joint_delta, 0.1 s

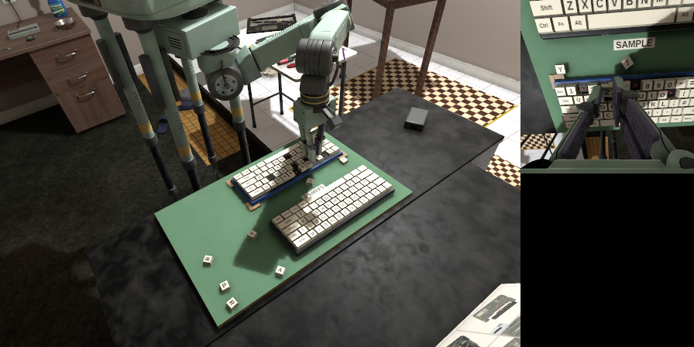R joints -54 108 71 120 65 96 -50, 602 -74 82, 0 0 -100, -36 -93 0, 15. Torso joints 591. Base. Camera 950 -620 635, -51 51 -69, 77 63 -10

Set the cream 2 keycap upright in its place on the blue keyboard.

R449489500504509505513495 B500500500
